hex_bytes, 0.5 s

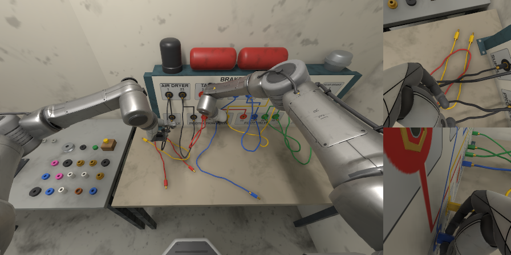R 141 613 634, -17 86 48, 98 20 -2, 4, tips 18 37 120, 18 67 123, 7 48 68, -11 47 60. L -85 464 417, 70 56 44, 62 -79 2, 7, tips 17 -34 123, 18 -68 124, 7 -47 80, -10 -43 72. Base. Head -1 47. Camera 704, 0 74 68, 100 0 0

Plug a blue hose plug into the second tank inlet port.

7DA8027297F880180CEDB7FC7E28057FF8118068007FD82D8007F38207FD8027FC800800800EEE8008008008008008008008008008008008007FA8007FF800800
